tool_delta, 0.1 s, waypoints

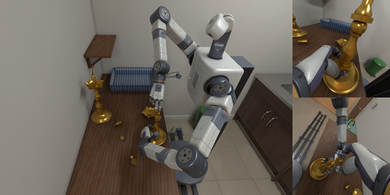R 97 626 667, 1 100 0, -20 1 -98, 31, tips 15 23 124, 24 68 126, 6 69 125, -10 43 56, -22 42 51. L 90 870 666, 60 64 48, 53 13 -84, 45, tips 15 -15 124, 23 -80 125, 6 -72 125, -10 -43 56, -22 -42 51. Base. Camera 1721, 2 64 76, 100 -4 0

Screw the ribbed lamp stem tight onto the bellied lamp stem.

R500501500500500500514t500494499i499508499m500508500r500498506l500498505 L499499499500500500520t500510500i500492500m500486500r500502505l500502505 B500501500
